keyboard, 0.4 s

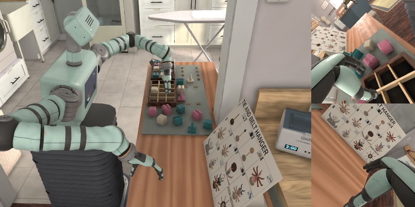R -52 705 589, 0 100 0, 100 0 -8, 81, tips 13 -10 103, 18 89 104, 3 90 105. L 39 752 1221, -2 100 -1, -18 0 98, 49, tips 12 -8 105, 17 -70 105, 4 -70 105. Base. Camera 849, -1 57 82, 100 3 0

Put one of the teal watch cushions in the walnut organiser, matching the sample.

L> d54 f13 s69 q10
